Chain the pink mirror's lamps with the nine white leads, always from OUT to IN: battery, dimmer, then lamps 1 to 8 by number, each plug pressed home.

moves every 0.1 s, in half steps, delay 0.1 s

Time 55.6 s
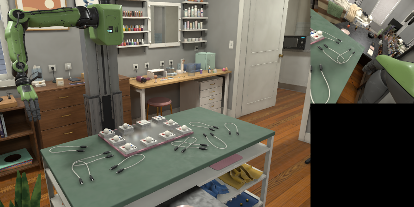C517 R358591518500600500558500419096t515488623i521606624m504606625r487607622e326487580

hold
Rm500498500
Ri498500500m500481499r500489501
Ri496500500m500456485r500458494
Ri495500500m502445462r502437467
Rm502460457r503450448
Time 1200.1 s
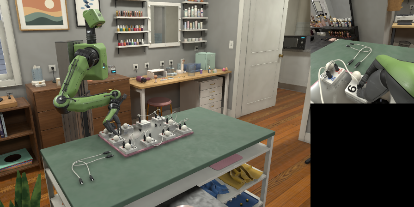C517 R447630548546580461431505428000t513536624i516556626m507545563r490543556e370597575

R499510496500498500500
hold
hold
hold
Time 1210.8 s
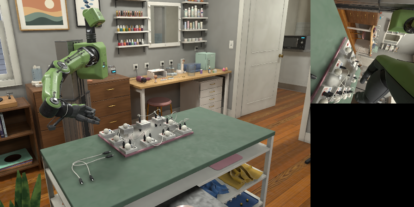C517 R430600518588547509489502599012t515528624i516566625m506543574r490540566e379549554

B500500542
R504500502 B500500550
B500500557
B499500563
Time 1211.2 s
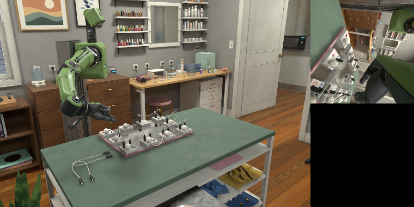C517 R449601525586547519477502597012t515528624i516566625m506543574r490540566e394549554

R501498502 B499500569
B499500576
B499500580
R503500503 B499500583
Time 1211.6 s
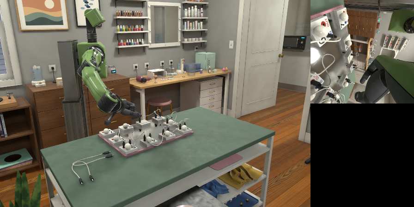C517 R478600542581547535459502591012t515528624i516566625m506543574r490540566e418548560

B499500586
B499500587
B499500587
B499500587
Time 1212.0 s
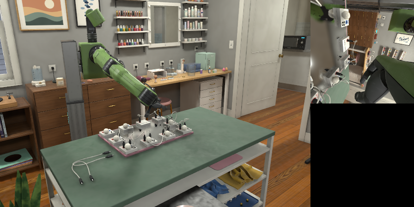C517 R510600570570547554438502579012t515528624i516566625m506543574r490540566e446548573

B499501587
B499501584
B499501580
B499501576
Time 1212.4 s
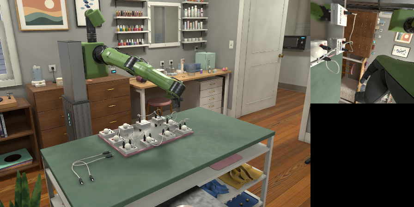C517 R533600606555547569421502561012t515528624i516566625m506543574r490540566e471548593

B499501572
B499501567
B499501560
R499500498 B499501552
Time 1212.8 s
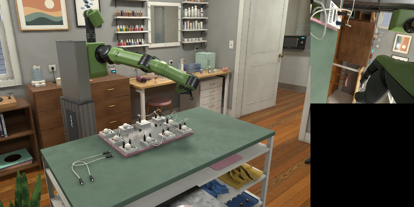C517 R546600639539547579410502543012t515528624i516566625m506543574r490540566e488548614

B499501544
B499501536
R500498497 B499501528
B499501520
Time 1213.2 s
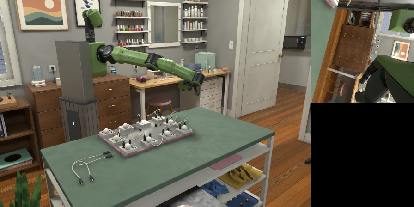C517 R550601661529547583405502531012t515528624i516566625m506543574r490540566e496548628

B499501510
R497500497 B497501501
B489501491
R499500496 B478502482
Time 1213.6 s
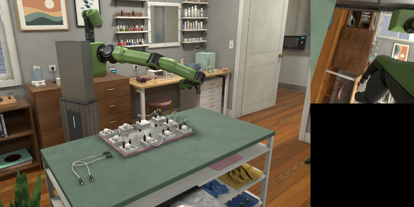C517 R550600667526547584404502528012t515528624i516566625m506543574r490540566e498548632

B467502478
B458502476
B449501470
R497498500 B442502462
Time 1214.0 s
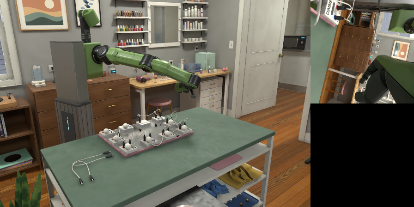C517 R541601640533547582407502537012t515528624i516566625m506543574r490540566e485549611

R497498497 B436502456
B432502451
R497498497 B430502449
B429502445
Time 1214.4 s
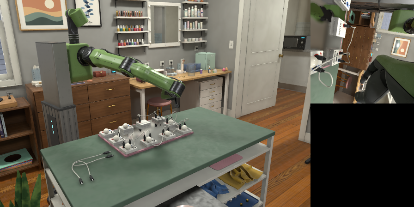C517 R518601597545547576413502550012t515528624i516566625m506543574r490540566e459549577

B430502444
B433502446
B438502449
B445501454
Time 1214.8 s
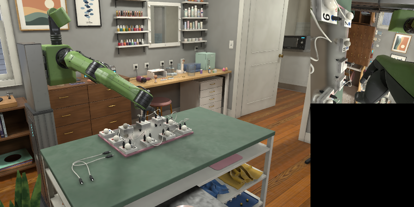C517 R485600552557547568422502563012t515528624i516566625m506543574r490540566e423549542

B453500461
B462500467
B471500474
B482499483
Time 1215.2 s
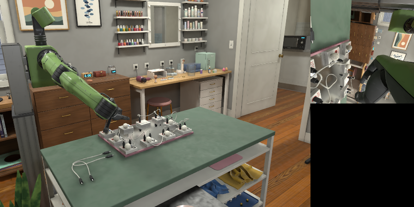C517 R457600524564547561430502572012t515528624i516566625m506543574r490540566e395549521

R504502505
hold
hold
hold
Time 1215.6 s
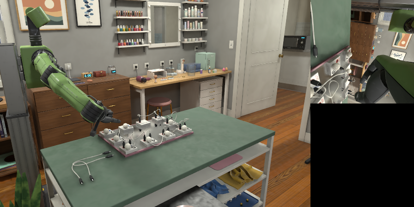C517 R451600519566547559432502573012t515528624i516566625m506543574r490540566e388549517

R496498498
hold
hold
hold
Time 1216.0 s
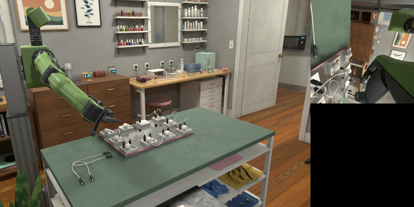C517 R450600519566547559432502574012t515528624i516566625m506543574r490540566e388549517

hold
hold
R476532499505504509500 B500500500
R455564499507510518500
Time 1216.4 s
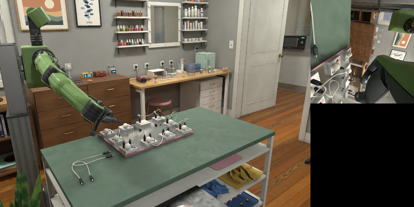C517 R450600519566547559432502574012t515528624i516566625m506543574r490540566e388549517

R444586495507516521500
R451584494504518517500
R459582495501520514500
R467574498499520511500
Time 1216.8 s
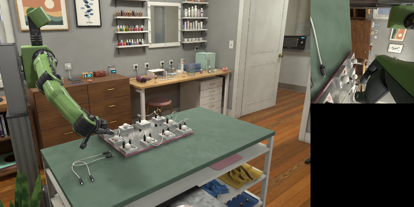C517 R441616518565552555440491580012t515528624i516566625m506543574r490540566e381555515

R477556498498516510500
R486536499498510507500
R494516499
hold
